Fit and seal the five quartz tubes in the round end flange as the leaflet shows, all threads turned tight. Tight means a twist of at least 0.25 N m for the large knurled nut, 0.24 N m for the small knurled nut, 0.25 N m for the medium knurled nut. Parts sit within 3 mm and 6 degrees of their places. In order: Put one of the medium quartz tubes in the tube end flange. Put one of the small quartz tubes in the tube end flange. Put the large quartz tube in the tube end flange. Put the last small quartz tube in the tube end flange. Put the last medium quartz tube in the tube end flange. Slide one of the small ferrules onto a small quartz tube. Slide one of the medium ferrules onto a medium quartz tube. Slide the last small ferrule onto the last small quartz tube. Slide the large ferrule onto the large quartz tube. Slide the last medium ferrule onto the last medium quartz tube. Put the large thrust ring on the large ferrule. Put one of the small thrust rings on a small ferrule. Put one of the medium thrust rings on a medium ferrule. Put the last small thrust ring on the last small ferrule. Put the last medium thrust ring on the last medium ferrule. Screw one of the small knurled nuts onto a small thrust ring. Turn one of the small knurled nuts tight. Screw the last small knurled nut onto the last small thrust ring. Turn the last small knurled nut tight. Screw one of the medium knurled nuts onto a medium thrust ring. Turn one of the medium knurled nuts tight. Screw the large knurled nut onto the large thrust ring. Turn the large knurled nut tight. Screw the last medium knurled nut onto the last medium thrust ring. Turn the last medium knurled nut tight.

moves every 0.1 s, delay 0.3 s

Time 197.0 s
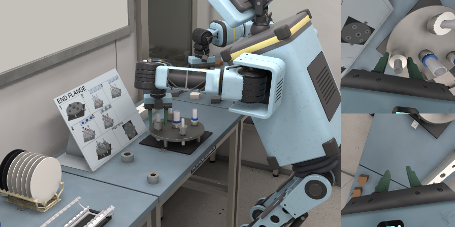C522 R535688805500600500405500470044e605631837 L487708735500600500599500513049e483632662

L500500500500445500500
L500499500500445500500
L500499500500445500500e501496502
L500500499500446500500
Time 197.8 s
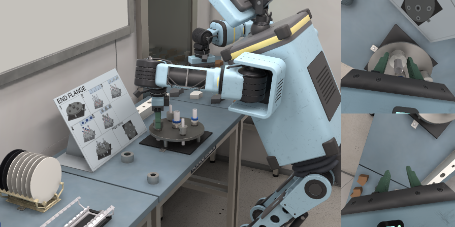C522 R535688805500600500405500470044e605630837 L487708735500600500490500599049e483630662

L500500500500445500500
L500500500500446501500
L500499500500445501500e501494502
L500500500500445500500
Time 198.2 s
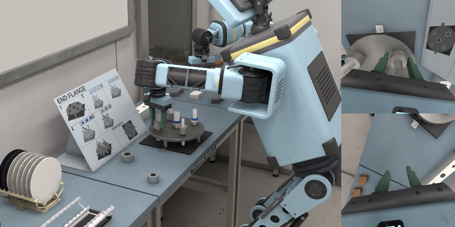C522 R535688805500600500405500470044e605630837 L487709735500600500420500560049e483630662

L500500501501445500500
L500501500500446500500
L500500499500445500500e501494503
L500500500500445500500
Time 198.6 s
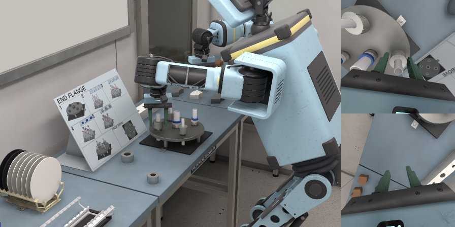C522 R535688805500600500405500470044e605630837 L487708735500600500402500482049e483628663

L500500500500445500500
L500500500500446500500
L500500500500445501500
L500500500500445500500
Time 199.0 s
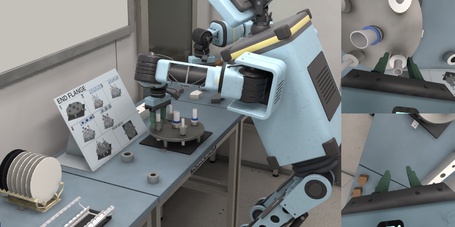C522 R535688805500600500405500470044e605630837 L487708735500600500446500416049e483627663

L500500500500445500500e501495502
L500500500500445500500
L500500500500445500500
L500500500500445500500e502493504
